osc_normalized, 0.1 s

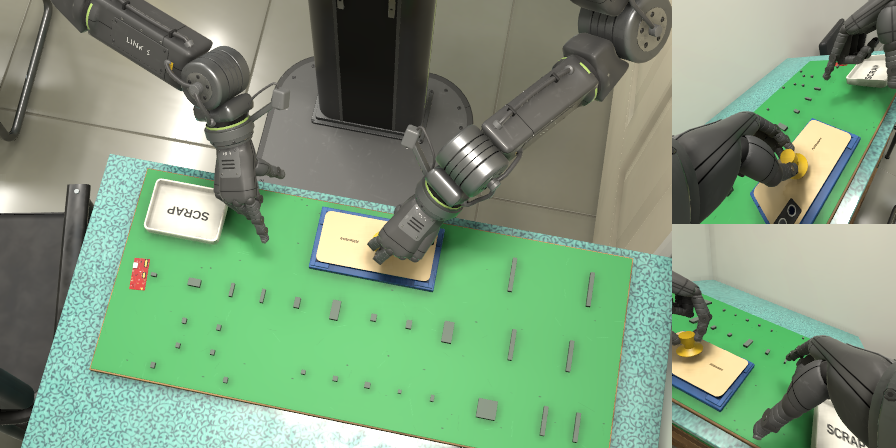R 401 -37 88, 5 42 -90, 100 1 7, 60, tips 13 -11 103, 13 88 104, 5 36 62, -9 33 56, -18 33 50. L 410 127 76, -11 -25 -96, -92 40 0, 12, tips 12 -27 104, 20 -52 105, 5 -51 105, -9 -35 47, -18 -35 43. Base. Camera 871 203 1462, -32 -10 -94, -22 98 -3

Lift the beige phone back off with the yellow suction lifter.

[0.000, 0.000, 0.000, 0.000, 0.000, 0.000, -0.49, 0.000, 0.000, 0.000, 0.000, 0.000, 0.000, 0.000, 0.000, 0.000, 0.000, 0.000, 0.000, 0.000, 0.000, 0.000, 0.000, 0.000, 0.000, 0.000, 0.000, 0.000, 0.99, 0.000, 0.000, 0.000, 0.000, 0.000, 0.000, 0.000, 0.000, 0.000, 0.000, 0.000, 0.000, 0.000, 0.000, 0.000, 0.000, 0.000, 0.000]
